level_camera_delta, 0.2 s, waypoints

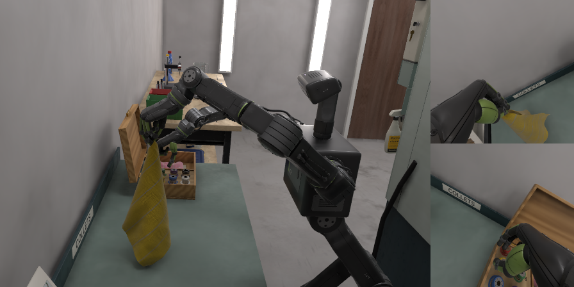R -165 633 1434, -5 98 -22, -99 -7 -8, 26, tips 15 26 124, 24 67 125, 6 67 125, -10 40 66, -22 39 59. L -162 404 1083, -8 100 2, 98 8 18, 0, tips 15 -44 124, 23 -48 125, 6 -47 125, -10 -43 56, -22 -42 51. Base. Camera 792, 2 35 94, 100 -7 0

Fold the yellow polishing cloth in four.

R500500500499500500499t500500500i500500500m500501500r500500500l501501499 L522469540500501500501t504469483i495517492m498516490r500500500l501501501 B500500500
